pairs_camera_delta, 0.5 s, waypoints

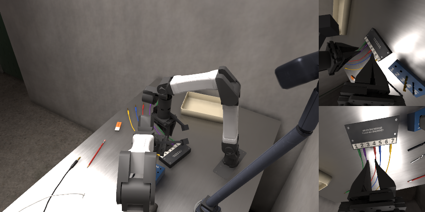R 45 130 1204, -7 78 62, -66 43 -61, 16. L 47 167 1097, 33 21 92, -12 98 -18, 0. Camera 933, 2 -78 -62

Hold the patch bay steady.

R: position x=-20 y=+24 z=+9 rotation rx=+0.1 ry=-0.3 rz=+0.4 | L: position x=+4 y=+1 z=+3 rotation rx=+0.2 ry=-0.1 rz=-0.6
